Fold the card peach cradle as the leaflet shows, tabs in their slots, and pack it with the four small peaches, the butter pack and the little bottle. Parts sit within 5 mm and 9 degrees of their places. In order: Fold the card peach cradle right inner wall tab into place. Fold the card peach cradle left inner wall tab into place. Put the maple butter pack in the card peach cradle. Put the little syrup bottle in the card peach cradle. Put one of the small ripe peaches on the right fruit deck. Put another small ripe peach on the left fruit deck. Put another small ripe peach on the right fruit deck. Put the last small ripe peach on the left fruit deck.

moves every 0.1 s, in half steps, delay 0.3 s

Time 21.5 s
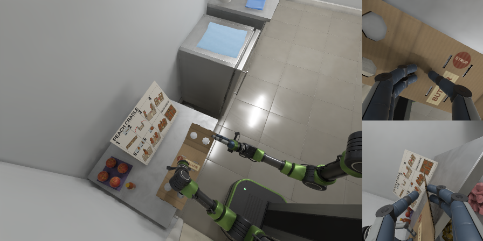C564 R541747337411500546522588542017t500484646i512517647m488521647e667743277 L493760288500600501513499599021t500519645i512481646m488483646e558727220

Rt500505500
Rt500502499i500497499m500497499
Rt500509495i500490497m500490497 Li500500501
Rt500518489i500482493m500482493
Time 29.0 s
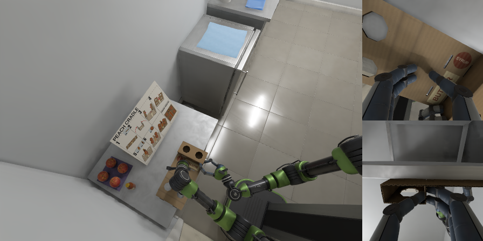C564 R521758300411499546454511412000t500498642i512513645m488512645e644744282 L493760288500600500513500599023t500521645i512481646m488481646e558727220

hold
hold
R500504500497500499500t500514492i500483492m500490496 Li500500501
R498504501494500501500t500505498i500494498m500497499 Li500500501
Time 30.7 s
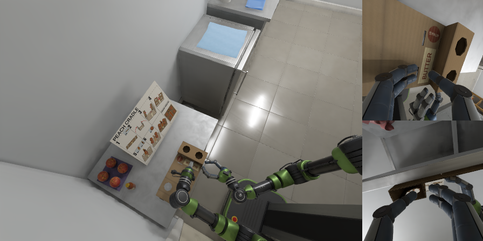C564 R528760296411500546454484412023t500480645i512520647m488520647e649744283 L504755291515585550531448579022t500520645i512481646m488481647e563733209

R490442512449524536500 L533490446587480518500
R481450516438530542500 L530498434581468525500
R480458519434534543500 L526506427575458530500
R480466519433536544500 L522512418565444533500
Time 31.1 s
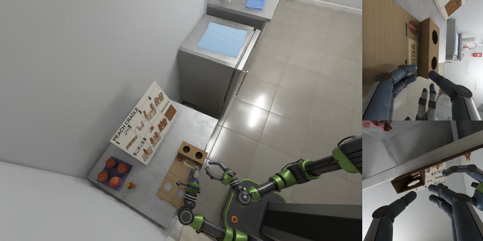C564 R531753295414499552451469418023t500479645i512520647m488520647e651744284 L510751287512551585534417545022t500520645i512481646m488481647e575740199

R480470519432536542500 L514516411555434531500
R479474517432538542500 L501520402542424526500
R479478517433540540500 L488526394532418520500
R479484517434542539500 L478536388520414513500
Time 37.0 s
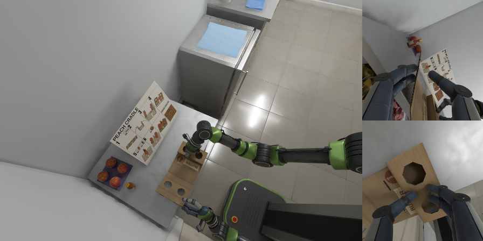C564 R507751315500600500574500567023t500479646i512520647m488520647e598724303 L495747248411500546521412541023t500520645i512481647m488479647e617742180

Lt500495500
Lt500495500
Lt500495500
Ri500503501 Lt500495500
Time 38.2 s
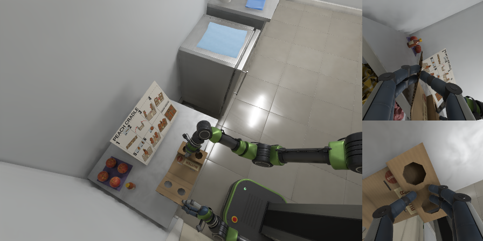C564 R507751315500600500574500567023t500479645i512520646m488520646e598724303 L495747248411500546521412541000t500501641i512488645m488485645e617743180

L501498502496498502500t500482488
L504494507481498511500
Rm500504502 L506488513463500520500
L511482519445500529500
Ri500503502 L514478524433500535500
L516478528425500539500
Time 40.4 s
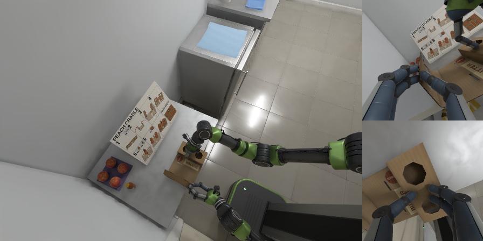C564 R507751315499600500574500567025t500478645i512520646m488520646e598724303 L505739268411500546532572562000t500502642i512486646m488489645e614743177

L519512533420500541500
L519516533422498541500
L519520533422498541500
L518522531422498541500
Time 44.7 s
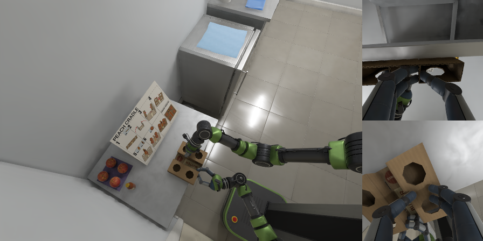C564 R507751315499600500574500567024t500479645i512520646m488520646e598724303 L514759286411500546455486412000t500501642i512486646m488488645e599744196

Lt500482489i500522489m500515494
hold
hold
R503482501 L499504498
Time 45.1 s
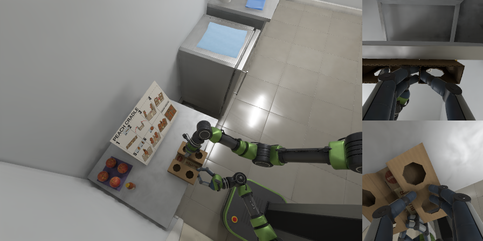C564 R507751315499600500574500567024t500479645i512520647m488520646e598724303 L514759286411499545455492411000t500501642i512487645m488487645e598744196

R503450501 L498502501500500500500
R497416504 L487498506500502500500
R493398504i500498499m500498499 L475494512
R491408504i500496499m500496499 L463494516500504500500
R491428504i500496499m500496499 L457494521500506500500
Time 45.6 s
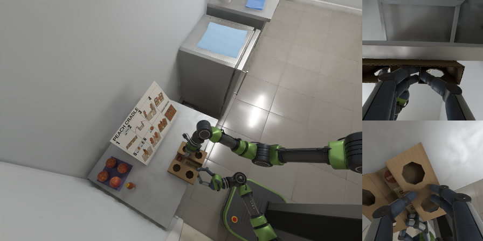C564 R507749316500600500574500567027t500479646i512523648m488523648e597724303 L514759286411500545455494411000t500501642i512487645m488487645e598744196

R495456503i500498499m500498499 L459500520
L464504518500504500500
L475506512
hold
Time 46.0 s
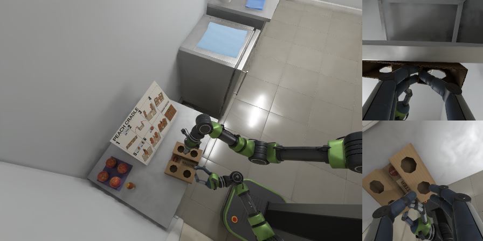C564 R506736316500600500574500567025t500479646i512521647m488522647e592719305 L510759288411500546454494412000t500501642i512488645m488487646e597743199

hold
hold
hold
L498502501501500497500t500487492i500517492m500512495
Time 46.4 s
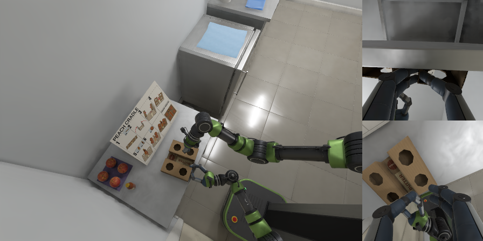C564 R505732317500600500574500567024t500479646i512520647m488520647e591718305 L504759291412499548452494413000t500501642i512487645m488487646e595743202

L498502501505500496500t500495498i500506498m500504499
L500502500510500493500t500501500i500499500m500499500
L502502499517500489500t500502500i500498500m500498500
L503502496522500487500t500503500i500497500m500497500
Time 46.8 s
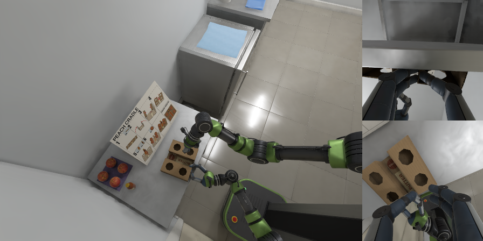C564 R505732317500600500574500567024t500479646i512520647m488520647e591718305 L504759291413500549452494413000t500501642i512487645m488487646e595743202

L505502496524500486500t500504500i500496500m500497500
L510500493522500489500t500515502i500493501m500493500
L516500492516500492500i500496501
L528498484t500512502m500497500
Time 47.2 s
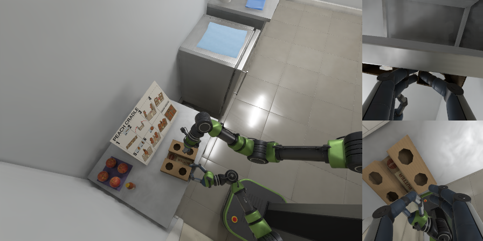C564 R505732317500600500574500567024t500479646i512520647m488520647e591718305 L504760291413500549452506413003t500504642i512485646m488483646e595743202

L539498479m500501500
L547498473t500503501
L548494472502500499500
L540472473
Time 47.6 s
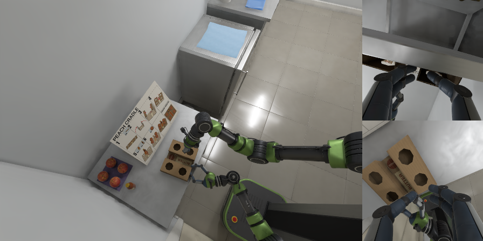C564 R505732317500600500574500567024t500479646i512520647m488520647e591718305 L506760290413500548452515413022t500518644i512480646m488478646e596743200

L521446474503496501500
L487422473505490502500
L453408472510484502500
R502498499 L427404469513478503500
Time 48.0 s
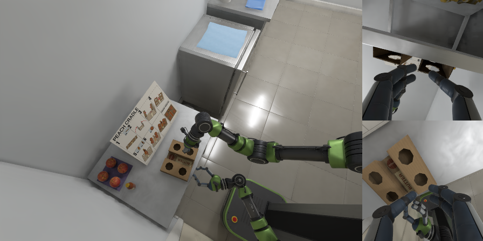C564 R505732317500600500574500567024t500479646i512520647m488520647e591718305 L513758286413500549452516414024t500521645i512480647m488480646e599744194

L413404469516476505500
L406406468517476507500
L405406469518476509500
L404408467517476512500
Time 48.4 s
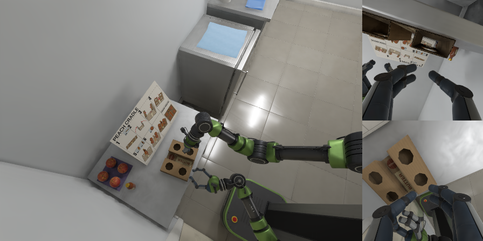C564 R505732317500600500574500567024t500479646i512520647m488520647e591718305 L506743281409497541460520411024t500521645i512480647m488480646e599744194

L404408467517476512500
L405410466518478514500
L409412469518480514500
L422426474516484514500
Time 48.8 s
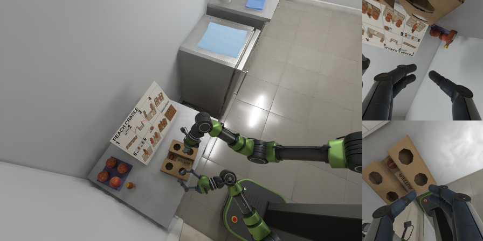C564 R505732317500600500574500567024t500479646i512520647m488520647e591718305 L490728276405489528470527408024t500521645i512480647m488480646e593743202

L440440478512488512500
L463462485
hold
L496492495503498501500
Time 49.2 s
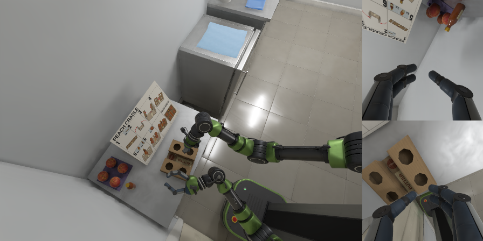C564 R505732317500600500574500567024t500479646i512520647m488520647e591718305 L476715271403480516478533408024t500521645i512480647m488480646e585740210

hold
hold
hold
hold
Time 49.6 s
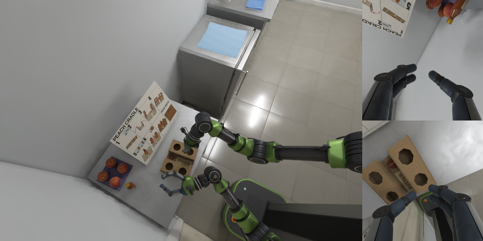C564 R505732317500600500574500567024t500479646i512520647m488520647e591718305 L472711269404477513479535409024t500521645i512480647m488480646e582739212

hold
L504498498
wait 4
B503498495
B509495487
B516491478
B522486469
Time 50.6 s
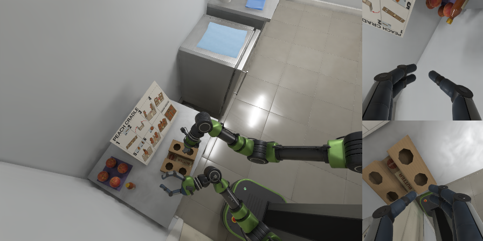C564 R505732317500600500574500567024t500479646i512520647m488520647e591718305 L472711269403477513479536409024t500521645i512480647m488480646e582739212

B527482461
B532479453
B537476446
B542473439
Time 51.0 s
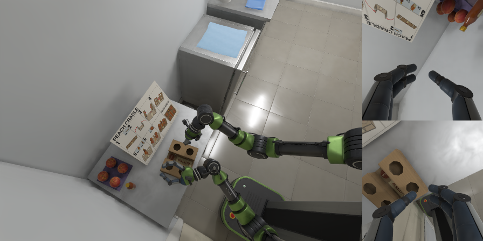C564 R508732331500600500578500563024t500479646i512520647m488520647e592718315 L471711286404477519474536410024t500521645i512480647m488480646e577739223

B545470434
B548467429
B550465425
B552464422
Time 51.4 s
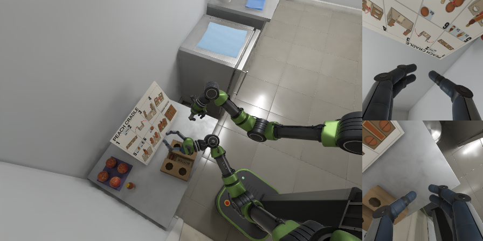C564 R517732369500600500587500549024t500479646i512520647m488520647e598718339 L475711330409477534460536416024t500521645i512480647m488480646e569739250

B553464421
B553464421
B553464421
B552464422
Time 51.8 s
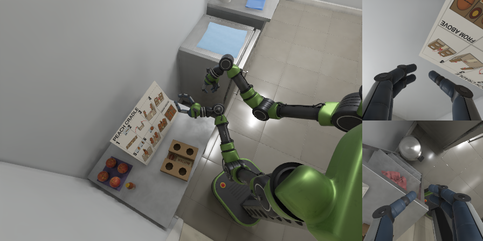C564 R537732412500600500595500531024t500479646i512520647m488520647e614718370 L488712382417477551444536425024t500521645i512480647m488480646e565739291

B550466425
B547468430
B544470434
B541473440
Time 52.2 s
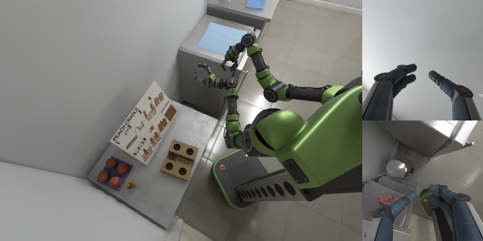C564 R578732463500600500600500505024t500479646i512520647m488520647e637718399 L523712448434477572426536443024t500521645i512480647m488480646e571739334

B537476446
B532479454
B526483462
B521488470
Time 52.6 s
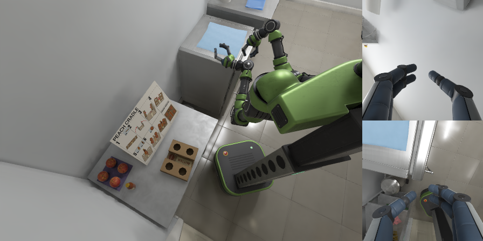C564 R613732490500600500599500486024t500479646i512520647m488520647e662718418 L556712485448477582417536457024t500521645i512480647m488480646e584739368

B515491478
B508495488
hold
hold
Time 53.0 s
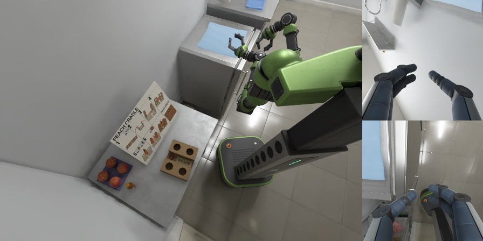C564 R644732507500600500596500472024t500479646i512520647m488520647e678718428 L586712510460477589412535470024t500521645i512480647m488480646e594739387

hold
hold
hold
hold
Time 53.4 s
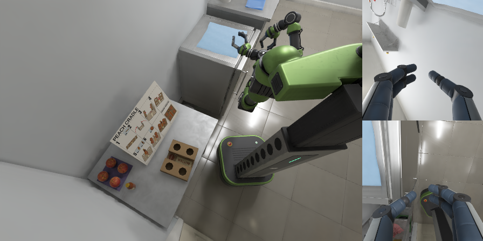C564 R648732508500600500596500470024t500479646i512520647m488520647e681718429 L590711513462477590411536472024t500521645i512480647m488480646e596739390

hold
hold
hold
hold
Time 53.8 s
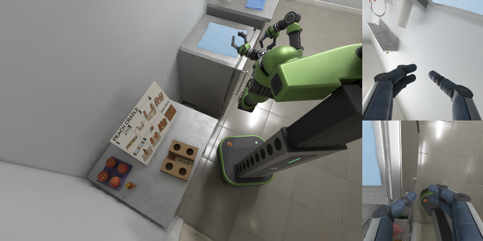C564 R648732509500600500596500470024t500479646i512520647m488520647e681718429 L590712513462477590411536472024t500521645i512480647m488480646e596739390

hold
L471506492497490504500t500504500i500497500m500497500
L440512483493480508500t500512500i500489500m500489500
L407520470488468512500t500520500i500481500m500481500
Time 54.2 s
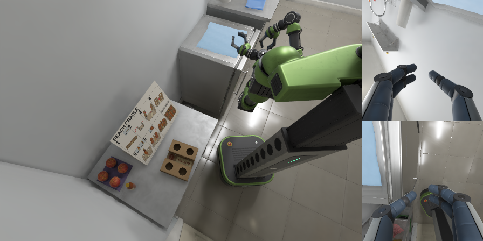C564 R648732508500600500596500470024t500479646i512520647m488520647e681718429 L590711513462477590411536472024t500521645i512480647m488480646e596739390

L387524460486460516500t500525500i500475500m500475500
L376526452484456517500t500526500i500473500m500473500
L373526446482454518500t500526500i500473500m500474500
L375524441482452518500t500526500i500473500m500473500
